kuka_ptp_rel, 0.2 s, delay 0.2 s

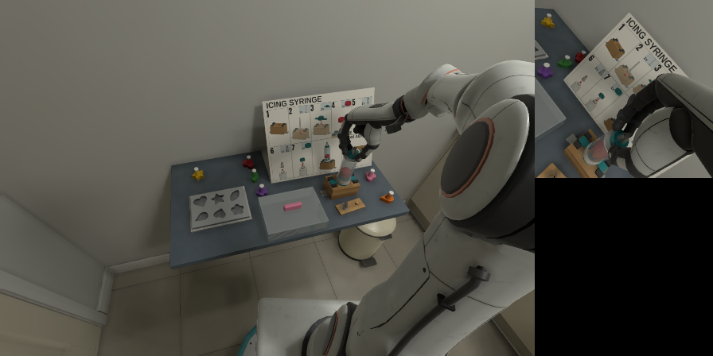R joints 24 7 108 23 64 -99, 579 -94 198, -1 0 -100, 80 60 -1, 23, tips 22 42 176, 33 85 178, 9 87 178, -14 57 90, -30 56 81. Torso joints 496. Base. Head 2 50. Camera 19 158 719, 65 2 -76, 3 -100 0

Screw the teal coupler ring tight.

PTP_REL {A1 -2.25, A2 -2.70, A3 3.04, A4 -3.90, A5 -7.82, A6 17.11}
GRIP(7.7)
SET_index({index_x 0.0, index_y -0.9, index_z -0.1})
SET_middle({middle_x -0.2, middle_y -1.0, middle_z 0.2})
SET_ring({ring_x 0.1, ring_y 1.0, ring_z -2.5})
SET_little({little_x -0.7, little_y 0.8, little_z -1.9})
